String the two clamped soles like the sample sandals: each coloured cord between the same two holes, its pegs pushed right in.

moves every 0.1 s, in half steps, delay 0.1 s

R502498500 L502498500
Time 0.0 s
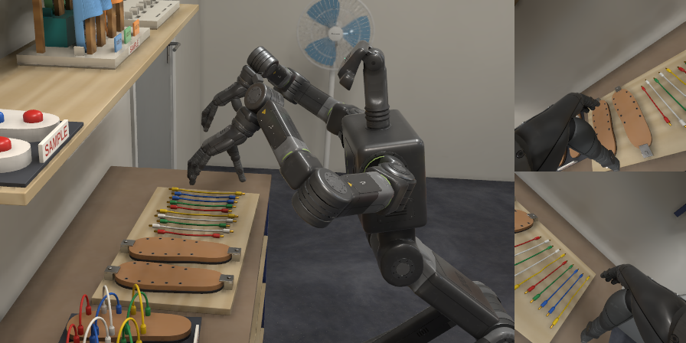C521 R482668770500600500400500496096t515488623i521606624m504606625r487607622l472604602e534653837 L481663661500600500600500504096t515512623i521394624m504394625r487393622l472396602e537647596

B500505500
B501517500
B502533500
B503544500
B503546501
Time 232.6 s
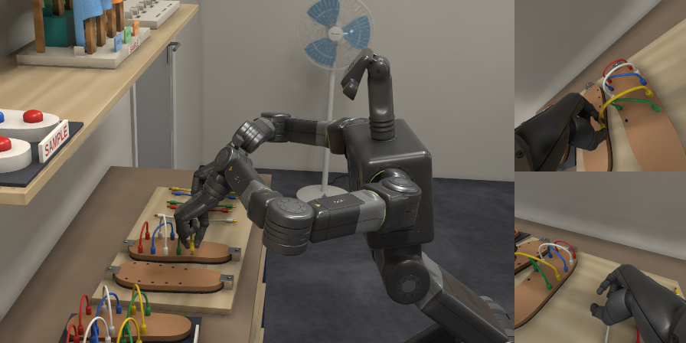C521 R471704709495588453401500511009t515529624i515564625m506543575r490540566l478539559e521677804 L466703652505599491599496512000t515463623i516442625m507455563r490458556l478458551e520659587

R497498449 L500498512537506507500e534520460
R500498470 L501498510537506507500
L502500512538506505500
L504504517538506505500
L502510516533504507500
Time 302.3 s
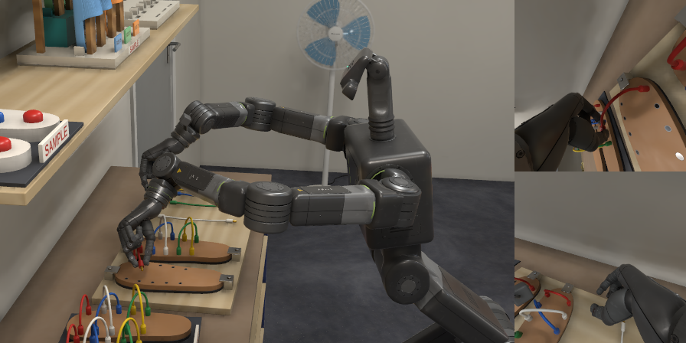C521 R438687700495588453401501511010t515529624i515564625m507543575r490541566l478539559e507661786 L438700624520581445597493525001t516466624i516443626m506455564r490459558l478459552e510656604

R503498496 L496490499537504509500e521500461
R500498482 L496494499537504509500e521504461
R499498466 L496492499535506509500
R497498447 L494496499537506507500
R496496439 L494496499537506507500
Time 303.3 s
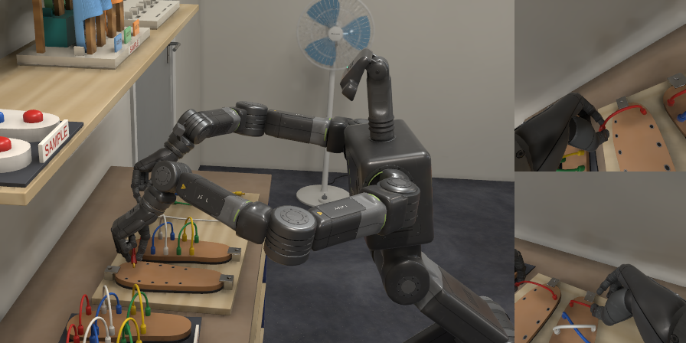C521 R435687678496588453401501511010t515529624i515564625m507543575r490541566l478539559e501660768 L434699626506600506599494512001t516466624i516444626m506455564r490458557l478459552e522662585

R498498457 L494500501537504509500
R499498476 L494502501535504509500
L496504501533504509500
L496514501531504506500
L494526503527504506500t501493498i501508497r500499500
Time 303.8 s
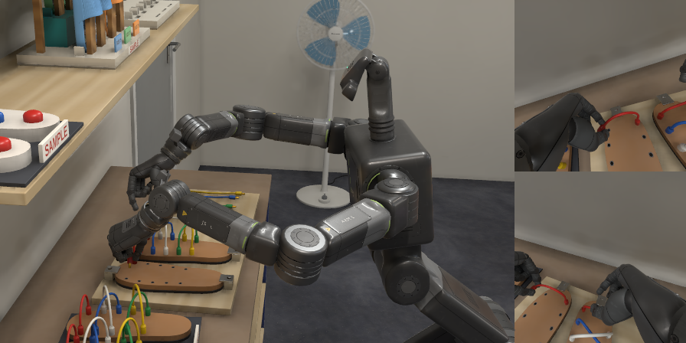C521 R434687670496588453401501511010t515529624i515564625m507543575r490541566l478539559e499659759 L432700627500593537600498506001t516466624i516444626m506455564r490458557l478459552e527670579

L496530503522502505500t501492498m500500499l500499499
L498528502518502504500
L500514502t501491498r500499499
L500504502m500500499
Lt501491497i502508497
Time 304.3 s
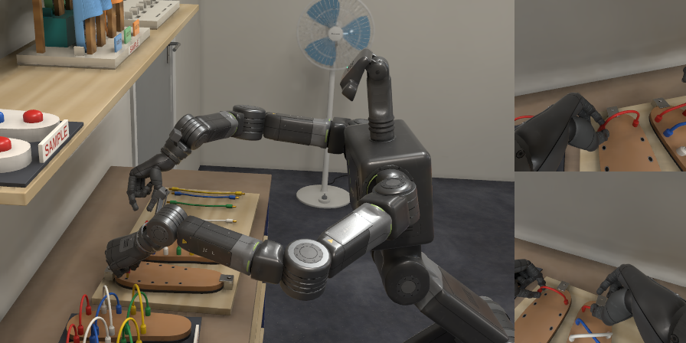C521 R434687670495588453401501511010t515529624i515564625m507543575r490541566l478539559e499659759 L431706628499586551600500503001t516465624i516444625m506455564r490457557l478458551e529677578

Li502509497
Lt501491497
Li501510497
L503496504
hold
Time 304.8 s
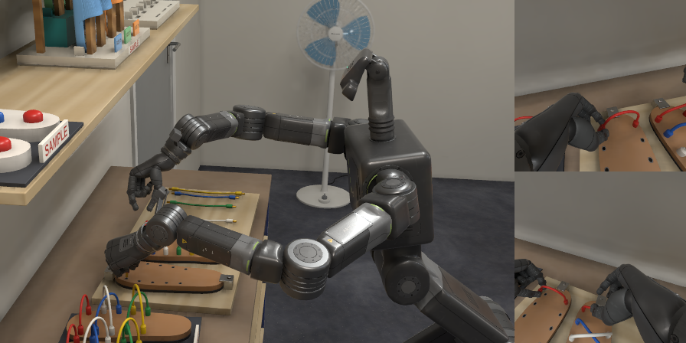C521 R434687670495588453401501511010t515529624i515564625m507543575r490541566l478539559e499659759 L430706628499586551600500503000t516465624i517444626m506455563r490457556l478458551e529677578

Lt501490497
Li501511496
hold
hold
L499500506510500501500t501489497i502512496e502504500
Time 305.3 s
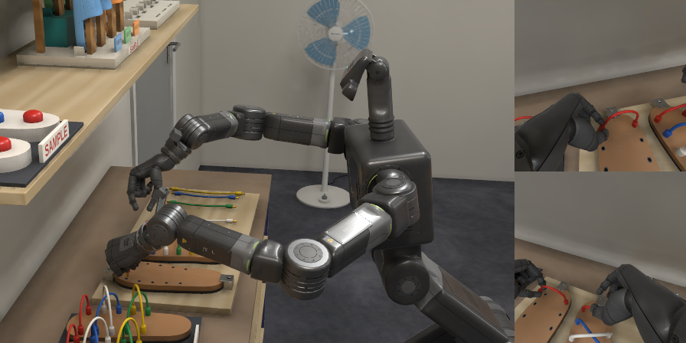C521 R434687670495588453401501511010t515529624i515564625m507543575r490541566l478539559e499659759 L431706628499586551600500503000t516465624i516444626m506455563r490457556l478458551e529677578

L499504508518500504500
L499506508522502505500i502512495
L499506508522502505500t502488496
Li502513495
Lt502487496
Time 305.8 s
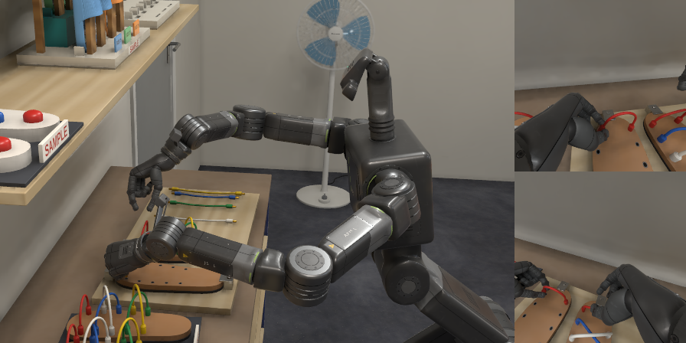C521 R434687670495588453401501511010t515529624i515564625m507543575r490541566l478539559e499659759 L430708630497577563600502503000t515465624i516444625m506455563r490457556l478458551e531681577

hold
hold
L502498502
L502500502
L502504502
L502506502
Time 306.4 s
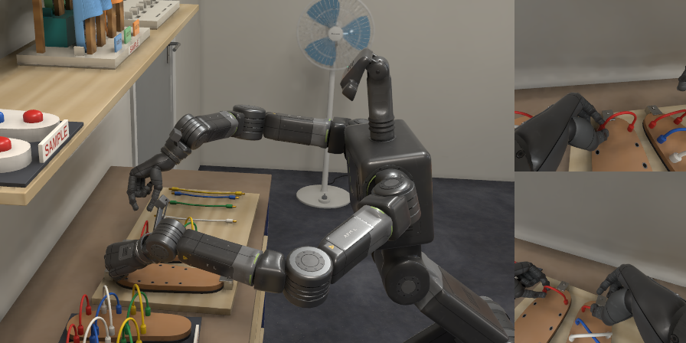C521 R434687670495588453401501511010t515529624i515564625m507543575r490541566l478539559e499659759 L430708630497577564600502503000t515465624i516444625m506455563r490457556l478458551e531682577

L502508502
L502508502
hold
Lt501486495i502515494
L502502500
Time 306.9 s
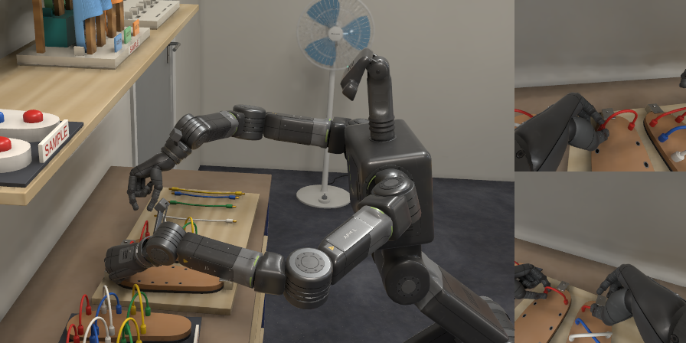C521 R434687670495588453401500511010t515529624i515564625m507543575r490541566l478539559e499659759 L430710630497577564600502502000t516465624i516444625m506455563r490457556l478458551e531683578

hold
Lt501482493i503518492
L503500494t503473488i506527486
L504500488t503472487i506528485
L504502488t503472487i506529485
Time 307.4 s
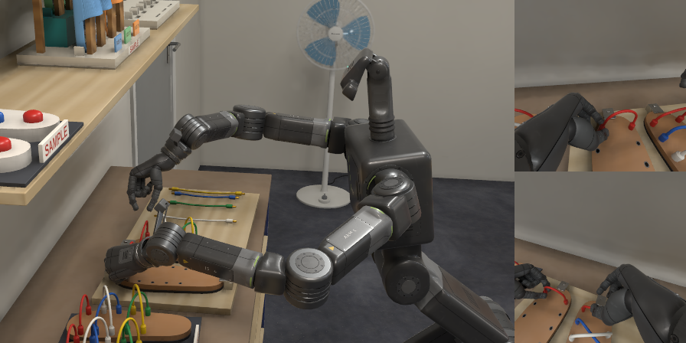C521 R434687670495588453401501511010t515529624i515564625m507543575r490541566l478539559e499659759 L430710630497577564600502502000t516464624i516445625m506455563r490457556l478458551e531683578

L505506493
L505508495
L505512493
L503514492t498508503i499494503m500501511r500503510l501503508
L503514492i499497503
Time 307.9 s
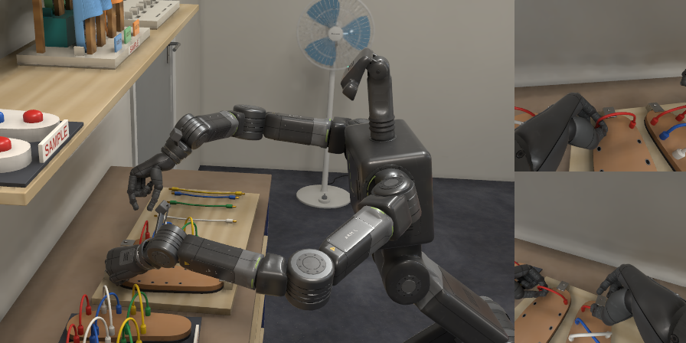C521 R434687670495588453401500511010t515529624i515564625m507543575r490541566l478539559e499659759 L430711629496577564600503502000t518457621i517451623m506455563r490457556l478458551e531683577

L503512490t497507503i499499502
Lt500491498i502510496m500500502r500500501l500500501
L507502493t501478491i504523488m500500497r500500497l500499498
L508502497t501469485i506529483l501500497
L504502499m500500497r500500497l501499497
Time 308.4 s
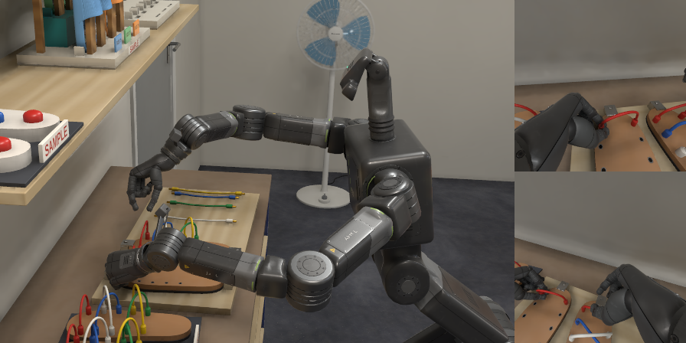C521 R434687670495588453401501511010t515529624i515564625m507543575r490541566l478539559e499659759 L430712629497577564600502502000t517460623i518450625m507456572r490460564l479461558e532684577

L501500496t502474487i504525485m500500497r500500497
L497496494t503475488i505525486m500500497l500500498
L495492493m500500497r500500497l500500498
Lm500500497l500500498
L499496496m500500497r500499497l500499498
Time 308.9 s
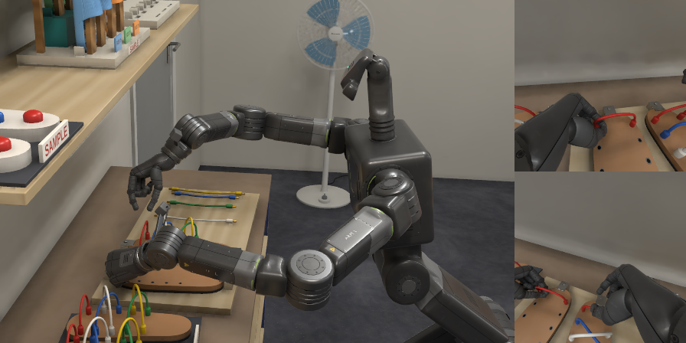C521 R434687670495588453401501511010t515529624i515564625m507543575r490541566l478539559e499659759 L430711629497577564600502502000t515458623i517451624m507456567r490460560l479460554e531684577

Lt504473487m500500497l500499498
Lr500499498
Lt503479491i504520489
Lt501493497i501507497m500500501r500500501
Lt500501500i500499500l500500501
Lt500501500i500499500
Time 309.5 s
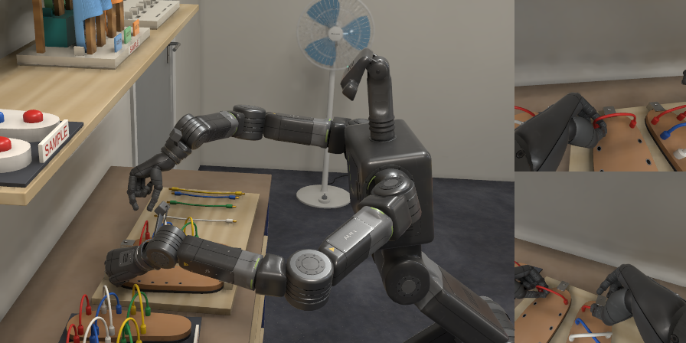C521 R434687670495588453401501511010t515529624i515564625m507543575r490541566l478539559e499659759 L430711629497577564600502502000t514459623i517450625m507456564r490459557l478459552e531683577

Lt500502500i500499500
Li500498500
Lt498505500i499493500m500500502r500501501l500501501
Lt498508500i498489500m500501505r500502503l501501504
Lt499509500i498488500r500502503
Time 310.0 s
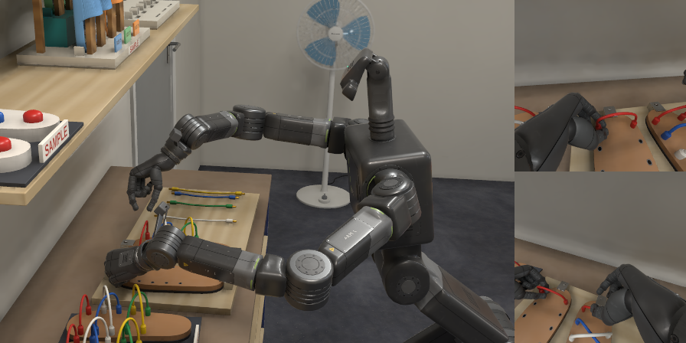C521 R434687670495588453401501511010t515529624i515564625m507543575r490541566l478539559e499659759 L430711629497577564600502502000t516463624i517447625m507456565r490459559l478459553e531683577

L502496498t499507500m500500505r499499504l500500503
Lt501501501i500498501m500500504r500499504l500500502
Lt501498501i500502501m500500502
Lm500500502r500500502l500500502
Lt500498500r500500502
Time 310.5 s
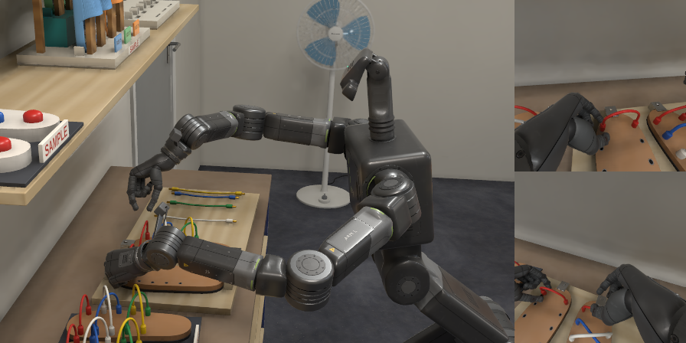C521 R434687670495588453401500511010t515529624i515564625m507543575r490541566l478539559e499659759 L430711628497577564600502503009t515471624i515436626m507457573r490460564l479460558e531683577

hold
L502496502t500499500l500501501
L503490504488500498500l501501501
L503484506476500497500
L505478509468500498500
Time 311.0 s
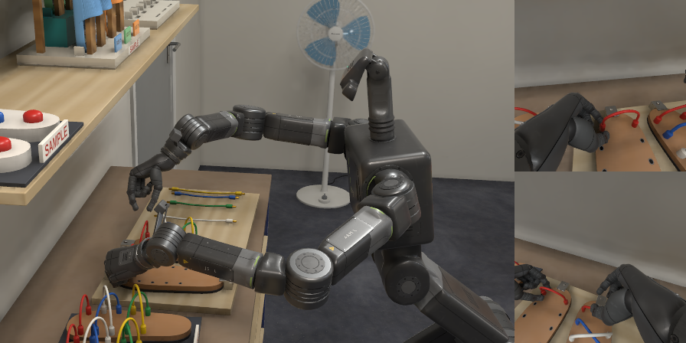C521 R434687670495588453401501511010t515529624i515564625m507543575r490541566l478539559e499659759 L430711628497580559600502502006t515469625i515438626m507457574r490460566l479461560e531682577

L505478509468498498500e483460508
L505478507468498498500
L503480506470500498500
L503488504480500497500
hold
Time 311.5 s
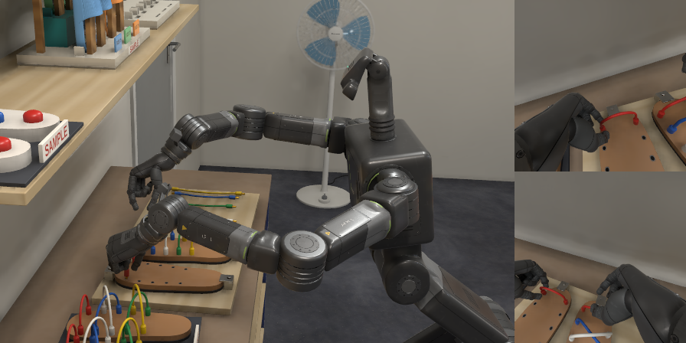C521 R434687670495588453401501511010t515529624i515564625m507543575r490541566l478539559e499659759 L430706629498593536600501503006t515468625i515438626m507457574r490460566l479461560e527673579

hold
hold
L502494502t500497500i500504500
L500494502t500495500i501506500
L500494502t500495500i501506500
Lt500495500i501506500
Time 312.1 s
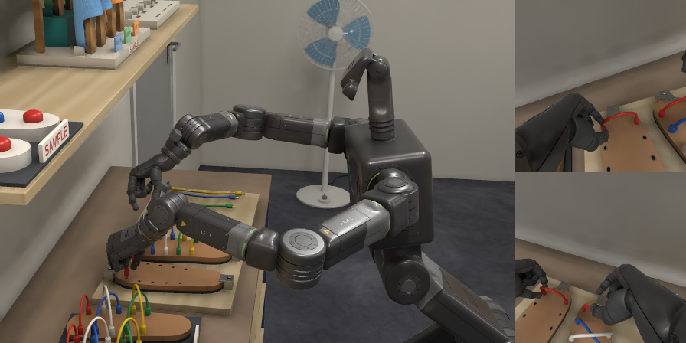C521 R434687670495588453401501511010t515529624i515564625m507543575r490541566l478539559e499659759 L430706629499594534600500503002t515466625i516441626m507457574r490460566l479461560e527672580

Lt500495500i501506500
Lt500495500
Lt500494499i500501499
L502500502t500492499
L502508500t500492499
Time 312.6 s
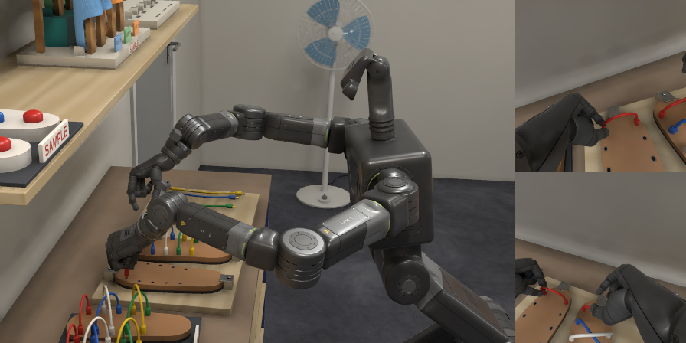C521 R434687670495588453401500511010t515529624i515564625m507543575r490541566l478539559e499659759 L430706629499594535600500503000t515462625i516445627m507457574r490460566l479461560e527672580

L502516498t500495498i501508498
L502520498t501493497i502513497m500500499r500500498l500500498
L502526498i502513496m500500498r500500497
L500526500m500500497l500500498
L500526502t500490497r500499498l500499498
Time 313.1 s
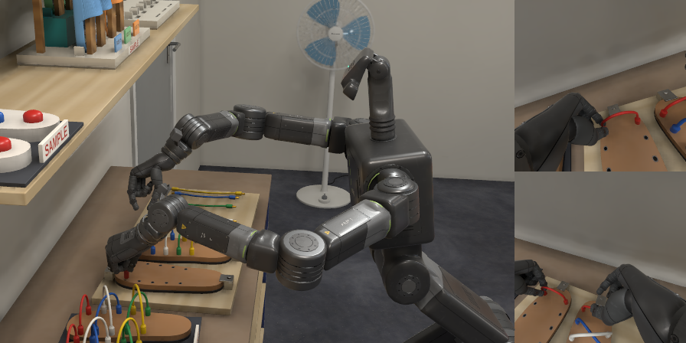C521 R434687670495588453401500511010t515529624i515564625m507543575r490541566l478539559e499659759 L430708628498594535600501503000t516461625i516445626m507457573r490460565l479461558e527674580

L502522498
L503522496
L504522497
L506522497
L508522499
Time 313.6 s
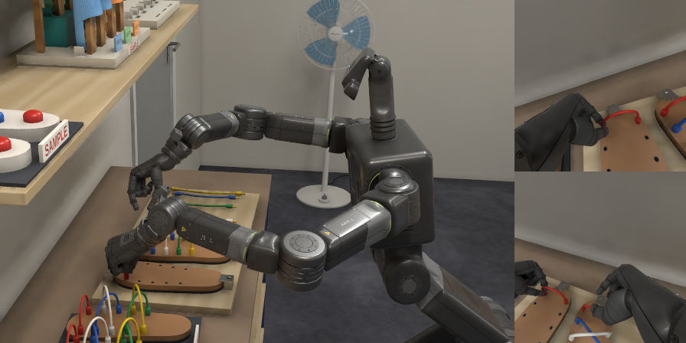C521 R434687670495588453401500511010t515529624i515564625m507543575r490541566l478539559e499659759 L430708628498594535600502503000t516461625i517445626m507457571r490459563l479460556e527674580

L508522501
L506522503
hold
L502522502
L500520502
